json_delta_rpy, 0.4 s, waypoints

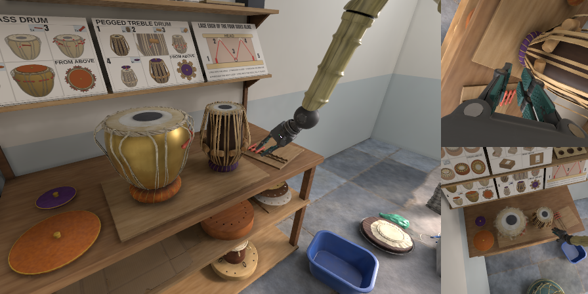R 664 -566 138, 63 -12 -76, 75 -14 65, 22. Base. Camera 471 278 581, 38 -80 -46, -90 -43 1

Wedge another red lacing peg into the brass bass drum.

{"arm": {"position": {"x": 51.5, "y": -138.7, "z": -57.6}, "rotation": {"roll": 3.3, "pitch": 14.2, "yaw": -5.3}}}
